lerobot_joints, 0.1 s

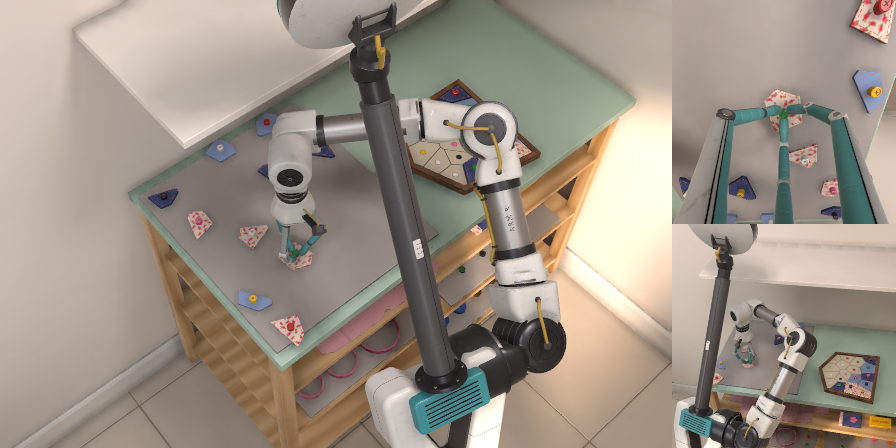R joints 163 14 -112 89 -51 82 173, 599 73 26, 0 0 -100, 31 95 0, 10, tips 0 -11 199, 10 5 199, -11 6 199. Torso joints 14. Base. Camera -278 423 1445, 52 -26 -81, -45 -89 0
{"j1.pos": 162.5, "j2.pos": 13.9, "j3.pos": -111.9, "j4.pos": 89.3, "j5.pos": -51.4, "j6.pos": 82.0, "j7.pos": 173.3, "grip.pos": 6, "thumb_x.pos": 0.0, "thumb_y.pos": -11.2, "thumb_z.pos": 199.1, "index_x.pos": 9.7, "index_y.pos": 5.3, "index_z.pos": 199.4, "middle_x.pos": -10.9, "middle_y.pos": 6.1, "middle_z.pos": 199.4, "t1.pos": 14.2, "forward.pos": 0.0, "left.pos": 0.0, "turn_left.pos": 0.0}

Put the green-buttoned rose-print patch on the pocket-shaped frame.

{"j1.pos": 163.2, "j2.pos": 14.5, "j3.pos": -111.1, "j4.pos": 88.1, "j5.pos": -50.9, "j6.pos": 84.0, "j7.pos": 170.8, "grip.pos": 0, "thumb_x.pos": 0.0, "thumb_y.pos": -5.3, "thumb_z.pos": 197.2, "index_x.pos": 1.8, "index_y.pos": 1.0, "index_z.pos": 196.3, "middle_x.pos": -1.3, "middle_y.pos": 1.0, "middle_z.pos": 196.4, "t1.pos": 14.2, "forward.pos": 0.0, "left.pos": 0.0, "turn_left.pos": 0.0}
